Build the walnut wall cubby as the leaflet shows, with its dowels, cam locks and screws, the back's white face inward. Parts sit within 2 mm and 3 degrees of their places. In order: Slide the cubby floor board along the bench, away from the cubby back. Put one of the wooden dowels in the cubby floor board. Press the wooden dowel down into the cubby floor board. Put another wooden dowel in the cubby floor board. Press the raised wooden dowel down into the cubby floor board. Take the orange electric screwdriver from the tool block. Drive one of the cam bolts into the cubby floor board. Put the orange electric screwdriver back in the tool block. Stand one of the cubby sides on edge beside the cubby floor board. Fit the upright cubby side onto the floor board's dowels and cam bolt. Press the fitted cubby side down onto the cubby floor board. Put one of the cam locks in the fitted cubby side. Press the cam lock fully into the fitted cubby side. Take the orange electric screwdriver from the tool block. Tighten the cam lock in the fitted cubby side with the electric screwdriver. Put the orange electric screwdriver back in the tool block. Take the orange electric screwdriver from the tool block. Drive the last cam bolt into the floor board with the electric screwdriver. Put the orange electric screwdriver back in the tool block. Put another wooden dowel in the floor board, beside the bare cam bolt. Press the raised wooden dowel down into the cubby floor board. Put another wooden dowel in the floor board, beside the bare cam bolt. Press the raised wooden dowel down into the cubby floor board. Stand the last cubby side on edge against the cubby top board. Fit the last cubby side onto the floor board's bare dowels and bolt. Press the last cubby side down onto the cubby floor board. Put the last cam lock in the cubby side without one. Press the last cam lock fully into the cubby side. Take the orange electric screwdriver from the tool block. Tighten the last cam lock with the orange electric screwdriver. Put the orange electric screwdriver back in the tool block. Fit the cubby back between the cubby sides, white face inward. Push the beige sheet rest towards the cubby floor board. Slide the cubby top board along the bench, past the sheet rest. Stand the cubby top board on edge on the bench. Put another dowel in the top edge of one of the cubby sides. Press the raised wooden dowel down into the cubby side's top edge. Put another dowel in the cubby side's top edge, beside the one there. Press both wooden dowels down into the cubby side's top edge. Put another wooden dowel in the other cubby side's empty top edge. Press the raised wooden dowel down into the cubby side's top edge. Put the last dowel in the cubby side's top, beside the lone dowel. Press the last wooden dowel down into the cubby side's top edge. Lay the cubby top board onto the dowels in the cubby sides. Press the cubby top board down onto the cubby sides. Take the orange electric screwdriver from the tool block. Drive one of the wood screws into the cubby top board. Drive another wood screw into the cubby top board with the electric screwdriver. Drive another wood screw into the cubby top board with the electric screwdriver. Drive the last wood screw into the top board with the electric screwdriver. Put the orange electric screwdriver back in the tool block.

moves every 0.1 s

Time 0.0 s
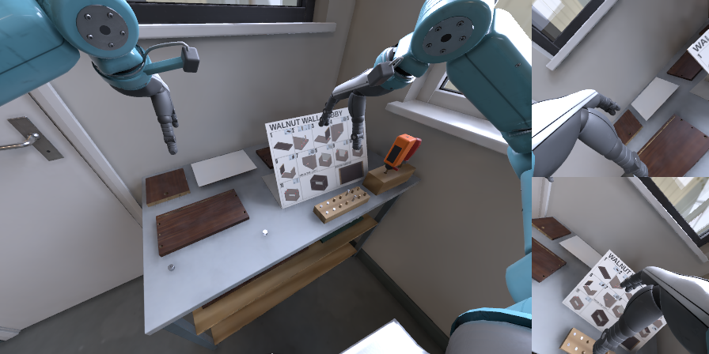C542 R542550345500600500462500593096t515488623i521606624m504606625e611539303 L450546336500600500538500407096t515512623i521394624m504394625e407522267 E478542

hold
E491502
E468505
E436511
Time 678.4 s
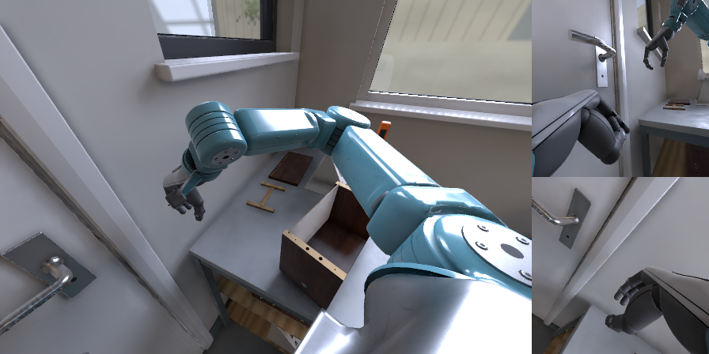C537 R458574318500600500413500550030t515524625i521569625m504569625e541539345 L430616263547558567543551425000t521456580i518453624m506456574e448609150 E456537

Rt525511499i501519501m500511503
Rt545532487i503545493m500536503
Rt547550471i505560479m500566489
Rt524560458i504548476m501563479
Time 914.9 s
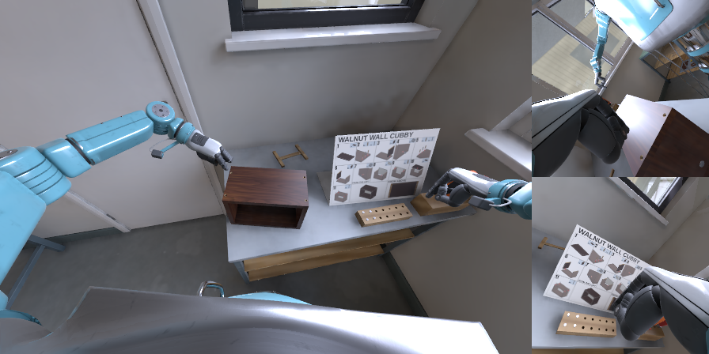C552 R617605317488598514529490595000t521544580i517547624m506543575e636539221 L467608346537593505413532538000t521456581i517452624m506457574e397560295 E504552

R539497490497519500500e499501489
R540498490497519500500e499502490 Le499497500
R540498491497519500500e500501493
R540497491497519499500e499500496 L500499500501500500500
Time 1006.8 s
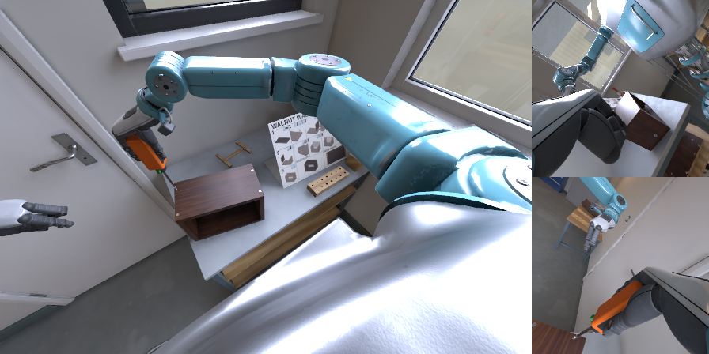C553 R423582331486599500401486492038t511512628i523565629m503564635e525542338 L387595290525593528408532476000t521456581i517452624m506457574e376552210 E466552

hold
R501513502
R500513502
R500513502500501500500
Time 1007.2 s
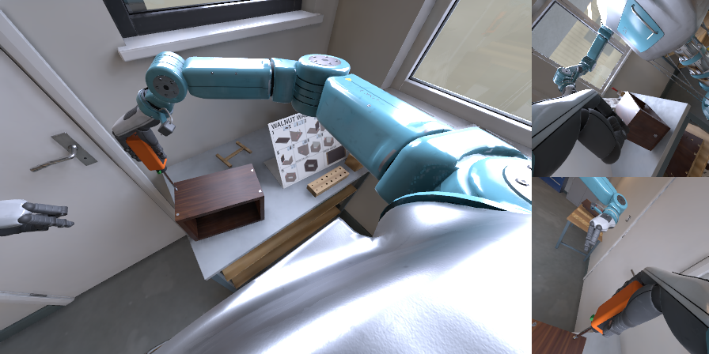C553 R423582331486599500401486492038t511512628i523565629m503564635e525542338 L387595290525593528408532477000t521456581i517452624m506457574e376552210 E466552

R501513501
R501513501
R500513502
R500513502
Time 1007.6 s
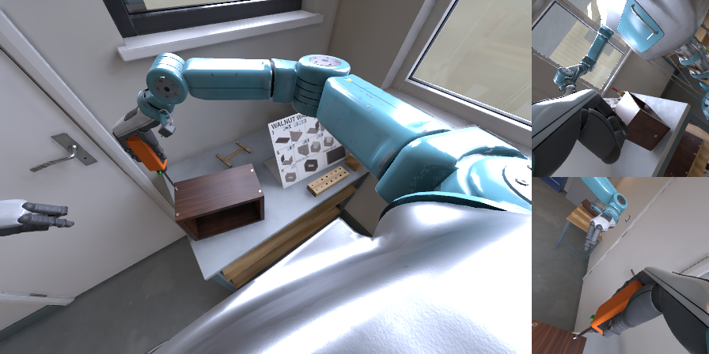C553 R423583331486599500401486492038t511512628i523565629m503564635e525542338 L387595290525593528408532477000t521456581i517452624m506457574e376552210 E466552

hold
R500513502
hold
hold
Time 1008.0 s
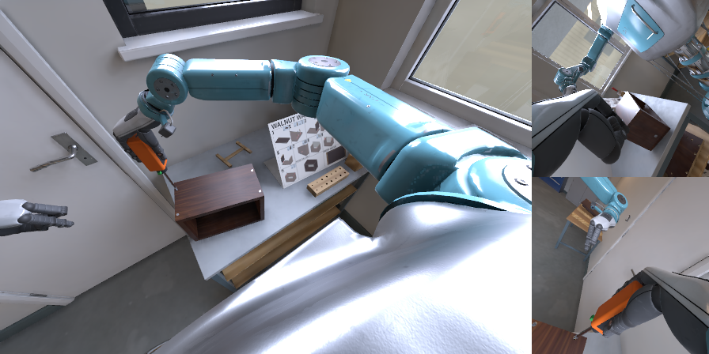C553 R423583331486599500401486492038t511512628i523565629m503564635e525542338 L387595290525593528408532477000t521456581i517452624m506457574e376552210 E466552

R501513502
hold
hold
R500513502
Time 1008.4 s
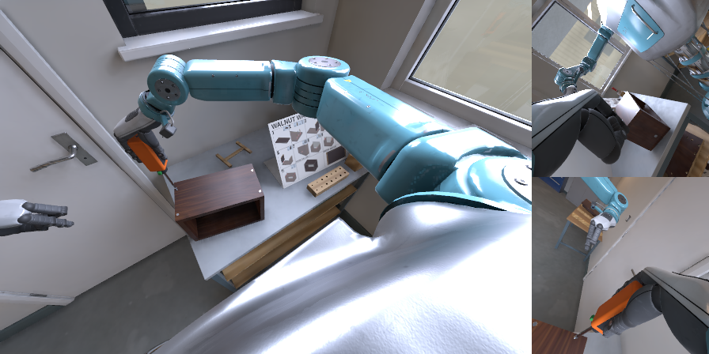C553 R423583331486599500401486492038t511512628i523565629m503564635e525542338 L387595290525593528408532477000t521456581i517452624m506457574e376552210 E466552

hold
hold
hold
hold
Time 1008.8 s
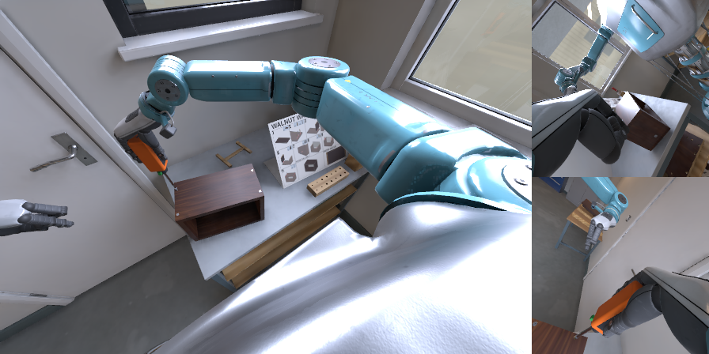C553 R423584331486599500401486492038t511512628i523565629m503564635e525543338 L387595290525593528408532477000t521456581i517452624m506457574e376552210 E466552

R501513502
hold
hold
R500513502
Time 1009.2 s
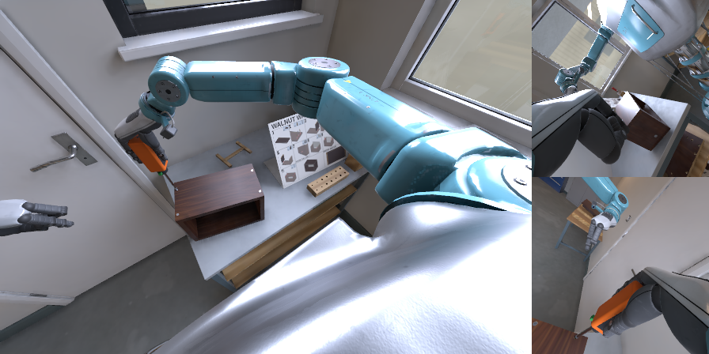C553 R423584331485599500401485492038t511512628i523565629m503564635e525543338 L387595290525593528408532477000t521456581i517452624m506457574e376552210 E466552

hold
hold
hold
R500513502
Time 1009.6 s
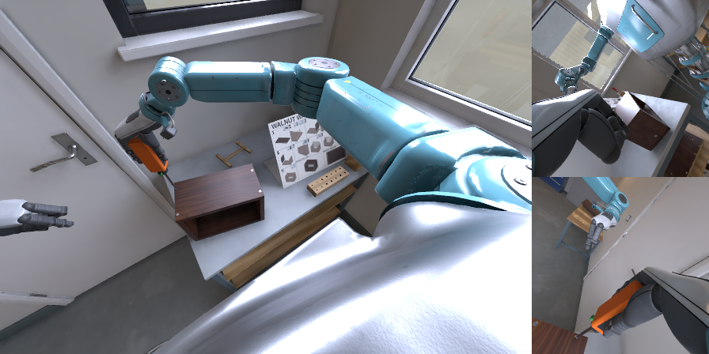C553 R423584331486599500401486492038t511512628i523565629m503564635e525543338 L387595290525593528408532477000t521456581i517452624m506457574e376552210 E466552

hold
hold
R501513502
hold
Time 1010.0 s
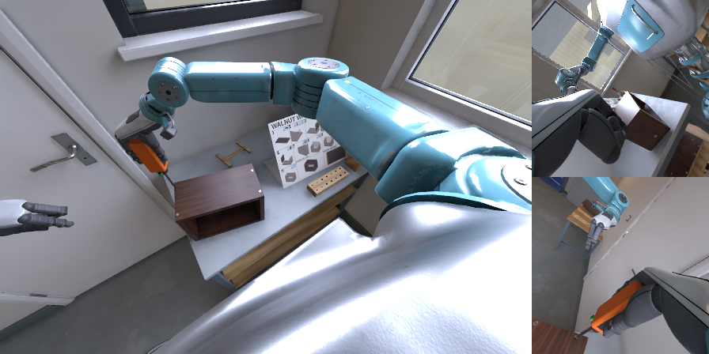C553 R423584331486599500401486492038t510512628i523565629m503564635e525543338 L387595290525593528408532477000t521456581i517452624m506457574e376552210 E466552

R501513502
R500513502
hold
R500514502
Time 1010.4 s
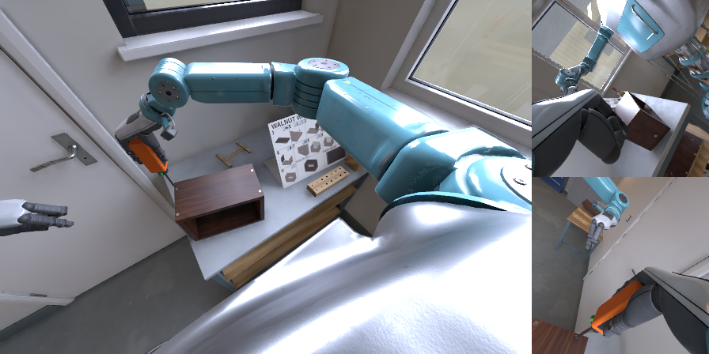C553 R423585331486599500401486492038t510512627i523565629m503564635e525543338 L387595290525593528408532477000t521456581i517452624m506457574e376552210 E466552

hold
hold
hold
hold
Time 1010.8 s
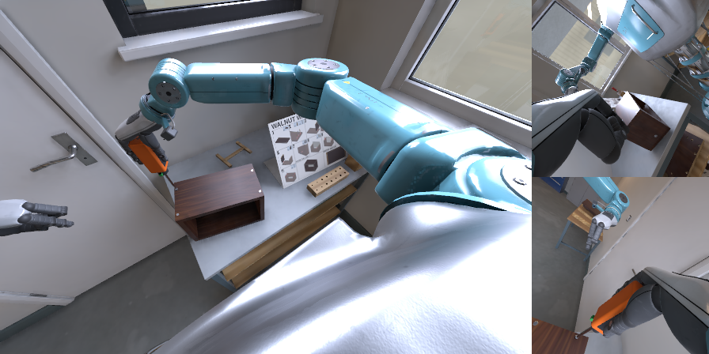C553 R423585331486599500401486492038t510512627i523565629m503564635e525543338 L387595290525593528408532477000t521456581i517452624m506457574e376552210 E466552

R501514502
hold
R501514503
R500514503
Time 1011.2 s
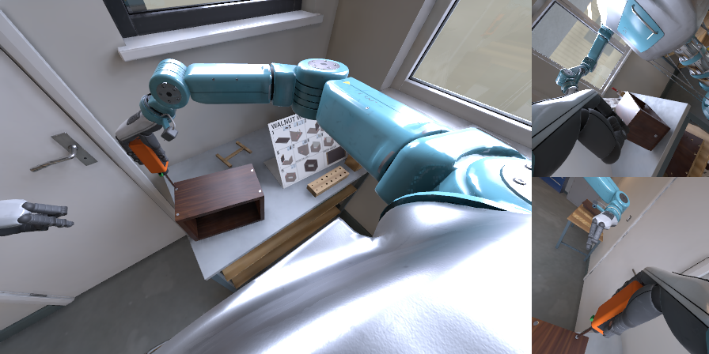C553 R423585331485599500401485492038t510512627i523565629m503564635e525543338 L387595290525593528408532477000t521456581i517452624m506457574e376552210 E466552

hold
R500514502
R501515502
hold
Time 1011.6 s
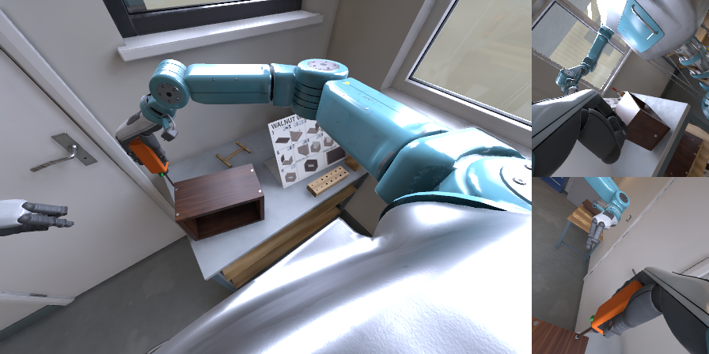C553 R423585331485599500401486492038t510512627i523565629m503564635e525544338 L387595290525593528408532477000t521456581i517452624m506457574e376552210 E466552

hold
R500515503
hold
hold
